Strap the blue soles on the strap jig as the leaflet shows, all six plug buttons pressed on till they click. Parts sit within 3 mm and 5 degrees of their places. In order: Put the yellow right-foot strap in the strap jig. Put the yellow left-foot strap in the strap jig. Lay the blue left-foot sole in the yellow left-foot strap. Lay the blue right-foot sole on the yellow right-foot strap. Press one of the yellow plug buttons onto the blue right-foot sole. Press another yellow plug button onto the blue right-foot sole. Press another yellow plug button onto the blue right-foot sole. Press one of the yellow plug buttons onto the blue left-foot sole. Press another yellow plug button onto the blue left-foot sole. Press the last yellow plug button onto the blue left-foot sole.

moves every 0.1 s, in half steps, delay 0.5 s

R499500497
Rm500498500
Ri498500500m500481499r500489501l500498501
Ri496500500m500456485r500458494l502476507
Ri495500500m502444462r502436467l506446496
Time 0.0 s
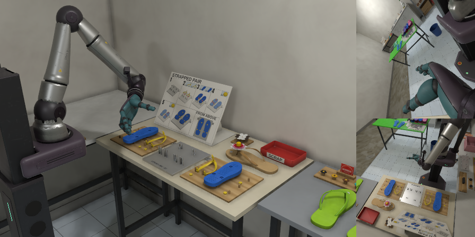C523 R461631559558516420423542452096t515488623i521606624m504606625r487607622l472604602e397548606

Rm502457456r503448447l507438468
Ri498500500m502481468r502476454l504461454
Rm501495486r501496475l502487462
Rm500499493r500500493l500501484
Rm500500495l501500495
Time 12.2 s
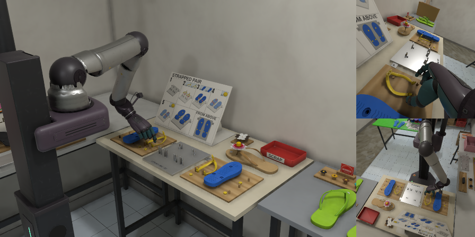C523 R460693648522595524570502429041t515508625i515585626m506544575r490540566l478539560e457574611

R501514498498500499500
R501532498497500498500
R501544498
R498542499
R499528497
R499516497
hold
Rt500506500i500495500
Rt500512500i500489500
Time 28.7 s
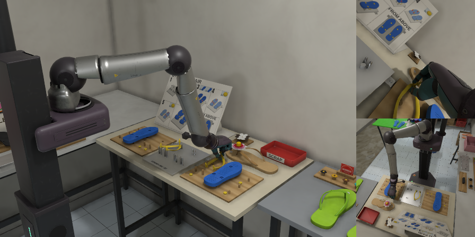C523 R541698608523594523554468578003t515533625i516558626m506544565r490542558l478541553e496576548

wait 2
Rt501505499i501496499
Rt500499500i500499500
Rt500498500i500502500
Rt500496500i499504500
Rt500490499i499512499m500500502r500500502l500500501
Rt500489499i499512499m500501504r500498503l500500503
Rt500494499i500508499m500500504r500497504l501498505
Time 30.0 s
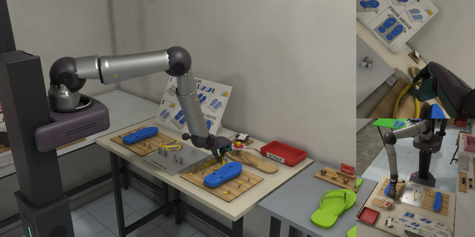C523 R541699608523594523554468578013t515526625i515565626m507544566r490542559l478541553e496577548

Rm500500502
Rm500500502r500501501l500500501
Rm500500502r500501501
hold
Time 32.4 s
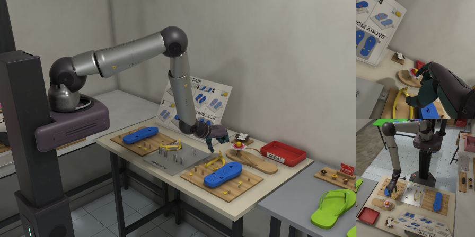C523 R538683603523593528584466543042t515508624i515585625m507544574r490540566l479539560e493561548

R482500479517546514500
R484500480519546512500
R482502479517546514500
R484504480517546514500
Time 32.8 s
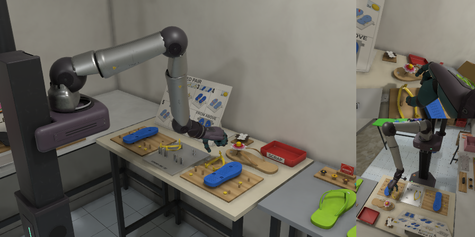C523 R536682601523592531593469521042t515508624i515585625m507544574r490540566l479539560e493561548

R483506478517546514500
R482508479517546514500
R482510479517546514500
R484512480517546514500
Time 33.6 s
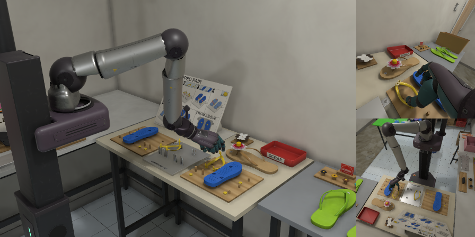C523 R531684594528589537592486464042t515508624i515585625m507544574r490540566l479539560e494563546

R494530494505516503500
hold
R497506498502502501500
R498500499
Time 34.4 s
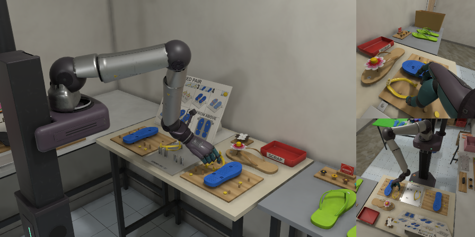C523 R528691590532587538575501434042t515508624i515585625m507544574r490540566l479539560e496572544

hold
R498502499495500504500
R498508499489500510500
R499514502483500515500
R499518502481500519500
R498524503482500517500
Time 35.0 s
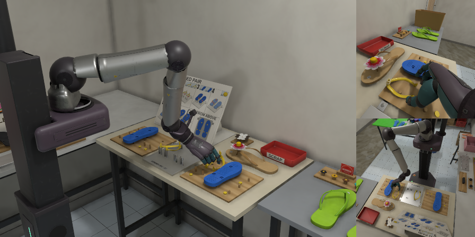C523 R528692590532587538575501434042t515508624i515585625m507544574r490540566l479539560e496572544

R497530501487500513500
R497534501492500509500
R498534499
R498524499
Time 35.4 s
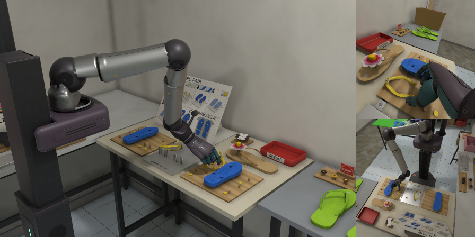C523 R528694590526591532575501434042t515508624i515585625m507544574r490540566l479539560e495571547

hold
hold
Rt500507500i500493500
Rt500513500i500487500
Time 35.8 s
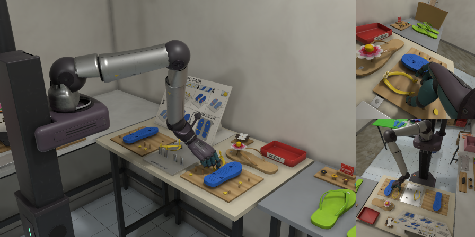C523 R528699590520594526575502434042t515508624i515585625m507544574r490540566l479539560e495574550

Ri500487500
Rt500510500i500488500
Rt500501500i500497500
Rt501505499i501494499m500500497r500500497l500500497
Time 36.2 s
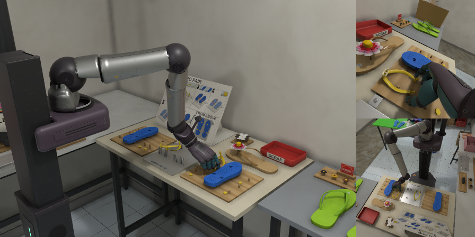C523 R528701590520595526575502434040t515509624i515584625m507544574r490540566l479539560e495575551

R498500499l501500497
Rt500509499i501492499m500500497
Rm500500497r500500497l501501498
hold
Rt500508499m500500497r500500497l500500498
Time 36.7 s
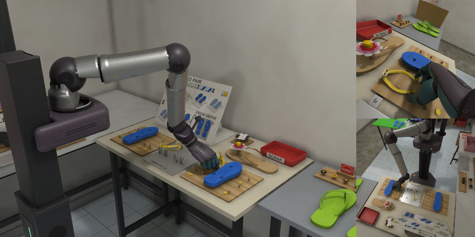C523 R528701590520595526575502434031t515515625i515577626m507544574r490540566l479539560e495575551

Rm500500497r500500497l500500498
hold
Rm500500497r499501498l500501498
R498496499
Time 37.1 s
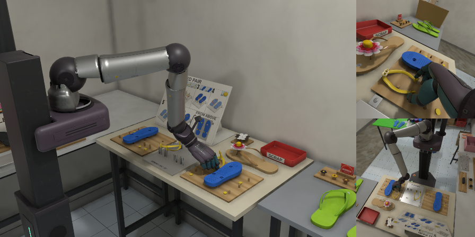C523 R528701590520595526575502434030t515515624i515576625m507544570r490540563l479539557e495575551

R497476501
R493452503499500502500r500501499
R478424512495502504500e490436501
R458412521489504510500e484426514
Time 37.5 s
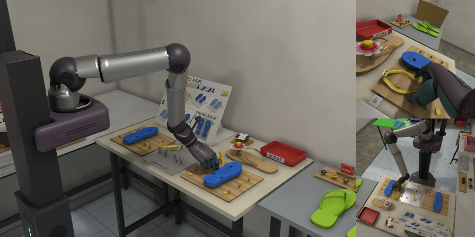C523 R528701590520595526575502434030t515515624i515576625m507544566r491540559l479540554e495575551

R431422537483506515500e481436533
R409442549477508521500e480458554
R393468560473508523500e482484569
R386486563472510525500e483508579
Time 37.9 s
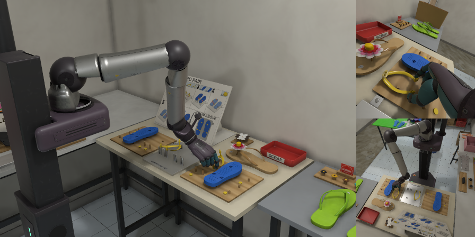C523 R527697590519595526575502434030t515515624i515576625m507544564r490541558l478541553e495573551

R393498560472508525500e484522577
R406506551476508523500e485534571
R431514537482506517500
R455518521489504510500
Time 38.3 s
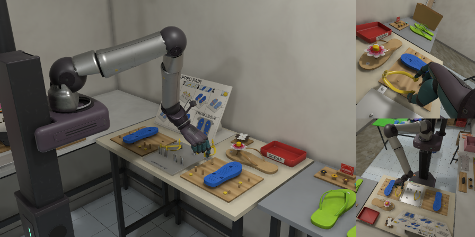C523 R517685595513598516572502431030t515515624i515576625m507544564r490541558l479541553e493562554

R477516509
hold
hold
hold
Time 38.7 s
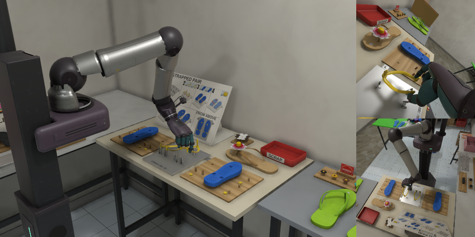C523 R499685605500600500569501427030t515515624i515576625m507544564r490541558l479541553e489565568

hold
hold
hold
hold
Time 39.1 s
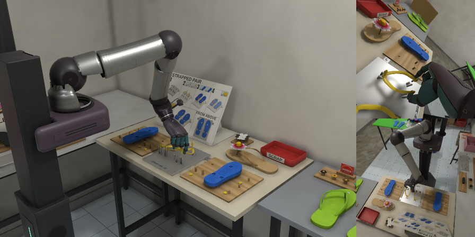C523 R496687606498600498568500427030t515515624i515576625m507544564r490541558l479541553e489568571

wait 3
R499500497
hold
hold
R499502497
R501506498
R501510498t501508499r500501500l500500499
R501512498
R499514497
R498514499
R498514499
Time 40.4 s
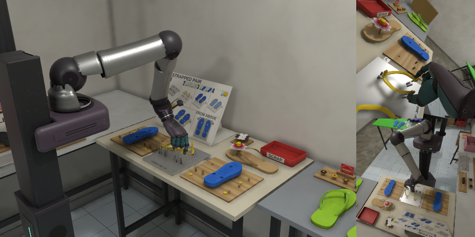C523 R496688606498600498568500427030t515515624i515576625m507544564r490541558l479541553e489568571

R498514499
R499514497
R499514497
R499512497
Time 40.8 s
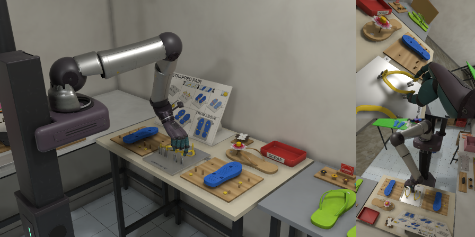C523 R496690606498600498568500427030t515516624i515577626m507544564r490542558l478541552e489569571

hold
R499504497
hold
hold
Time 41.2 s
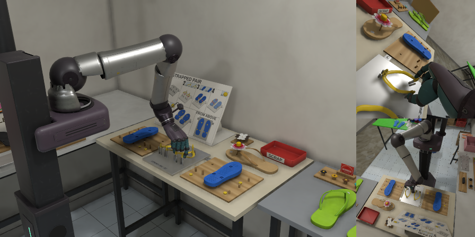C523 R496692606498600498568500427030t515515624i515576625m507544564r490542558l478541552e489571572

hold
hold
hold
Rt500505500i500495500
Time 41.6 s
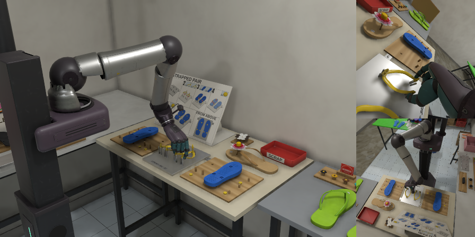C523 R496693606498600498568500427030t515515624i515576626m507544564r490542558l478541552e489572572

Rt500501500i500499500
Rt500498500i500502500
Rt500496500i500504500
Rt500493500i500508500m500500502r500499501l500500501
Rt499493500m500499505r500500503l500500503
Rm500499507r500500504l500499503
Rt499500500m500500506r500499503l501497504
Rm500500505r500499502l501498503
Rt500502500r500500502l501499503
Rr500500502
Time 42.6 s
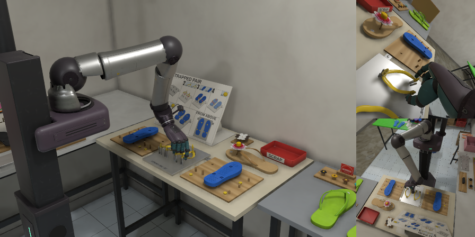C523 R496694605498600498568500427040t516508624i515584626m507544566r490542559l478541553e489573572

Rt500501500r500500502
Rr500500502l500500501
Rr500500502l500500501
hold
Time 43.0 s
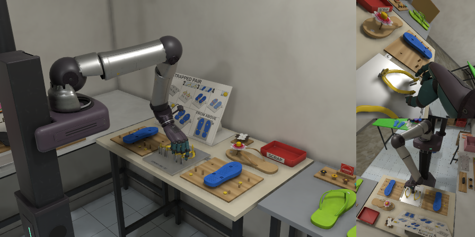C523 R496694605498600498568500427041t515508624i515585626m507543573r490541562l479538557e489573572

R500484500r500499501l500501501
R501464498t500496500i500504500
R507456493504500498500t500491500i500509500
R519460481506500494500
R540474464511498490500
R563486445515498484500
R580494430520498480500e516476430
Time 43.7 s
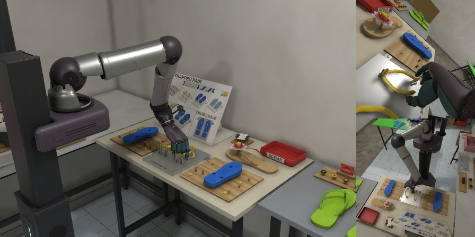C523 R496693606498600498568500427040t515509624i515585626m507543574r490541565l479539559e489572572

R591498421523500475500
R596498417524500473500
R597500415524500473500
R598500413524500473500e512496418
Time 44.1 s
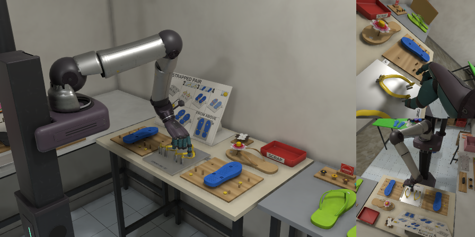C523 R500687603501600502568501427053t515500624i515593626m507543574r490540566l479539560e490565567

R598500413524500473500e512504415
R596504417524500473500e511512412
R588510421523498475500e509522418
R571518436518500479500e509532434
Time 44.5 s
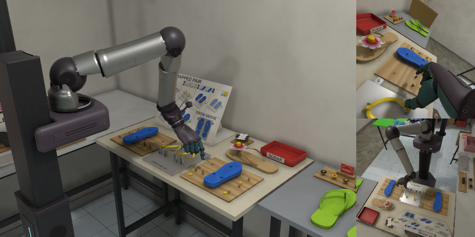C523 R513687593512598512569501427053t515500624i515594626m507543574r490540566l479539560e492563558

R550526456514500485500
R528524475
hold
hold
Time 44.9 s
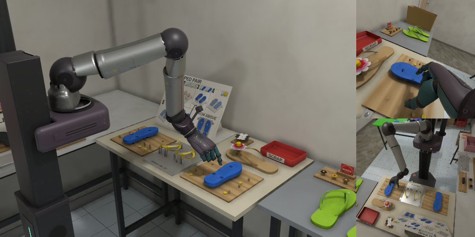C523 R530687580526593525569500428053t515500624i515594626m507543574r490540566l479539560e494562544

hold
hold
hold
hold
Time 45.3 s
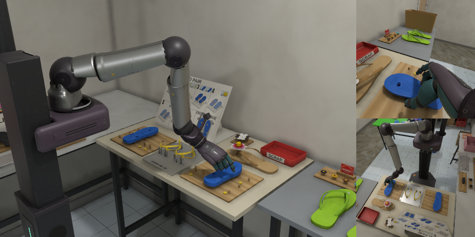C523 R540690572534588534569501428053t515500624i515594626m507543574r490540566l479539560e495567536

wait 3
R496512500498500499500
R496526500
R496536500
R496536500
hold
R498512499
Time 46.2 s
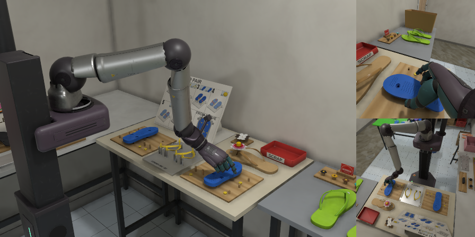C523 R541691572535587534569500428053t515500624i515594626m507543574r490540566l479539560e495568535

hold
Rt500506500i500495500
Rt500512500i500489500
Rt500512500
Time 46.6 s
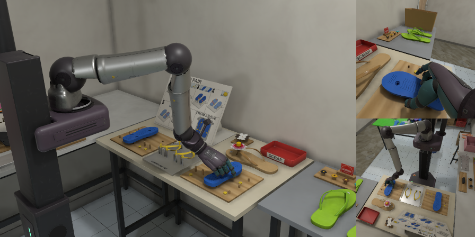C523 R540696572535587533569500428053t515500624i515594626m507543574r490540566l479539560e496573536

Rt500504500i500491500
Ri500500499m500500499r500500499l500500499
Ri500501500m500500498r500500498l500500498
Rt500505500i500499500m500500497r500500497
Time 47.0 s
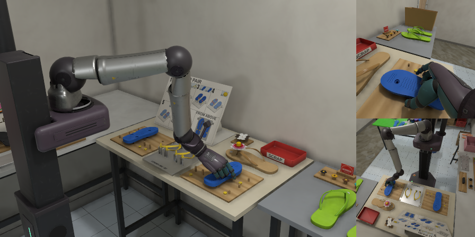C523 R540698572535587533569500428049t515503624i515591626m507543574r490540566l479539560e496574537

Ri500497500l501500498
hold
Rm500500499
hold
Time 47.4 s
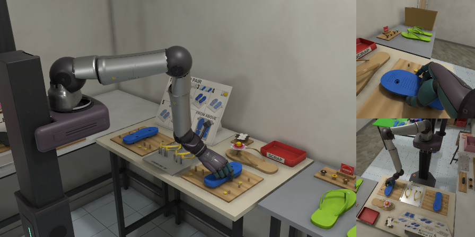C523 R540698572535587533569500428041t515508624i515584626m507543574r490540566l478539559e496574537

Rr500501499
Rl500500499
R496484502i500498500
R491460506t501502500
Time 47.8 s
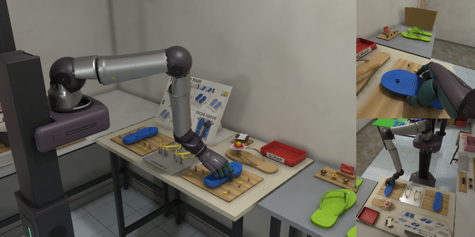C523 R540698572535587533569500428040t515510624i515585625m507543570r490540563l479539557e496574537

R477436521r500500501
R456422543i500499500l500500501
R434428567t500501500m500500501e489446536
R418444588e492468550
R406464599t500502500i501498500
R403480604
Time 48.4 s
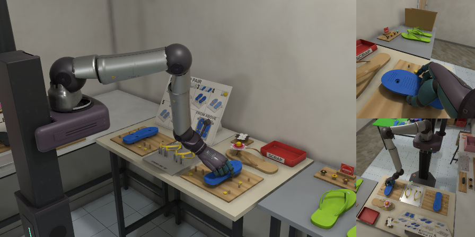C523 R540694572535587533569500428039t515510624i515585625m507543570r490541562l479539556e496573537

R400490605
R397498605i500498500
R403502600e489534588
R410506592e488536578
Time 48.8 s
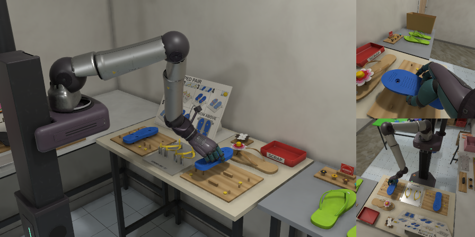C523 R528683585535587533569500428040t515510624i515585625m507543571r491541563l479539557e494563544

R429510574
R452516550
R470516528
hold
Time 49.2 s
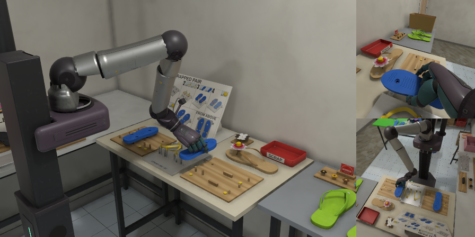C523 R512682601535587533569500428039t515510624i515585625m507543571r491541563l479539557e493566558

hold
hold
hold
hold
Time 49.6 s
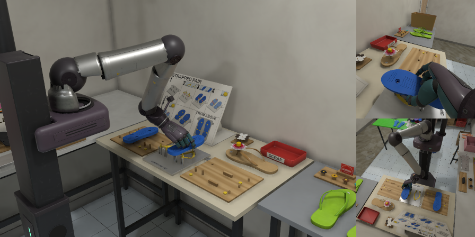C523 R503685611535587533569499428039t515510624i515585625m507543571r491541563l479539557e491572567

hold
hold
hold
hold
R501504498500498500500
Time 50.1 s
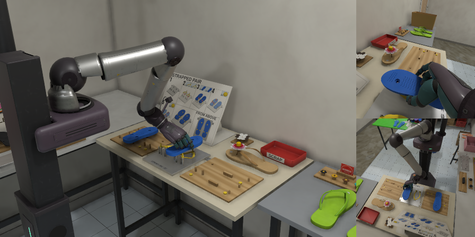C523 R502685612535587533569500428039t515510624i515585625m507543571r491541563l479539557e491573568

R503506499
R503510499499498502500
R501510498
R499510497
R498508499
R498506499t500501500i500499500
Rt500499500i500501500
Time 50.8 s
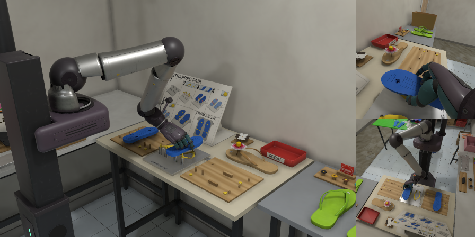C523 R503686612535587533569500428039t515510624i515585625m507543571r491541563l479539557e491573568

Rt500496500i500504500
Rt500496500i500504500
hold
Rt500498500m500500502r500500502l500500501
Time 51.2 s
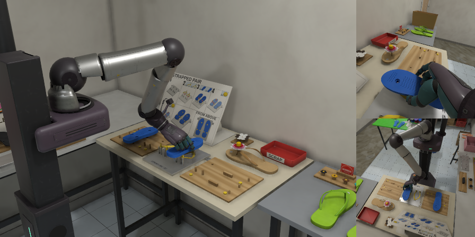C523 R503688612534588533570500428039t515510624i515585625m507543571r491541563l479539557e491574568

Rl500500502
Rm500500502
R498502499r500499501
R498504499m500500501
